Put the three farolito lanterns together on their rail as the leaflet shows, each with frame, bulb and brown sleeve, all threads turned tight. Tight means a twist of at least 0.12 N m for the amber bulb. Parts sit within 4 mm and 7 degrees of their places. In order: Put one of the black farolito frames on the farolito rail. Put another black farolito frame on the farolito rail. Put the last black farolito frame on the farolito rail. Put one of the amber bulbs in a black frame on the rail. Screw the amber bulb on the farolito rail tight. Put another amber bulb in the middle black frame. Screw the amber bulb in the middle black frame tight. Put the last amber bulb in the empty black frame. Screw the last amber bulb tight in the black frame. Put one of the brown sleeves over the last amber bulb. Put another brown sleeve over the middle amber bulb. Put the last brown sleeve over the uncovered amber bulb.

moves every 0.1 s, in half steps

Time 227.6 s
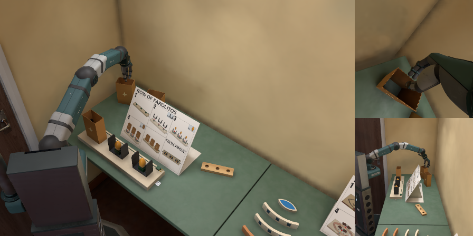C544 R431821656498598480525519595014t515531624i524559625m506561625e403741556

R500534500t500504500i500498500m500497500
R500518500t500501500m500499500
Rt500505498i500497499m500497499
Rt500502500i500499500m500499500
Rt500506498i500498499m500498499
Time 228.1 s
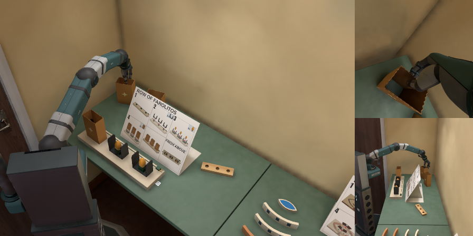C544 R431825656498598481525519595007t515536624i524557625m506558625e403743557

Rt500502501i500497501m500496501
Rt500503501
Ri500496500m500496500
Rt500504500i500495499m500495499
